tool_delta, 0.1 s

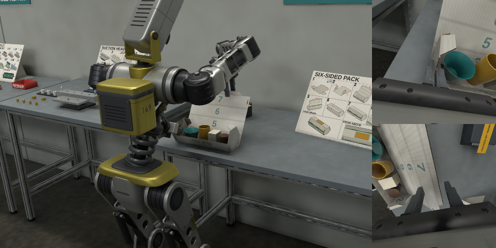R 170 528 1908, 11 98 17, 54 -21 82, 46. L -74 689 1867, 48 47 74, 84 0 -55, 1. Base. Camera 1545, -2 33 94, 100 6 0

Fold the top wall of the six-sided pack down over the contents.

R500500500500500500460 L499500501500500500499 B500500500
